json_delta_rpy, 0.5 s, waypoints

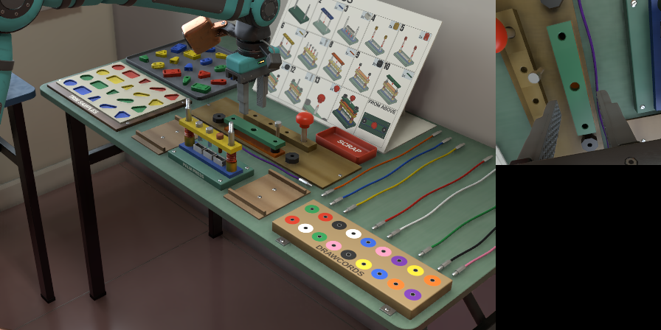R 802 51 93, 0 0 -100, -100 -4 0, 40. Base. Camera -113 -1031 811, 55 65 -52, 77 -64 1

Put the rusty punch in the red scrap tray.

{"arm": {"position": {"x": -121.0, "y": -45.3, "z": 26.8}, "rotation": {"roll": -0.1, "pitch": 0.0, "yaw": 0.0}, "grip": 0.24}, "base": {"forward": 0.1, "left": 0.0, "turn_left": 0.0}}
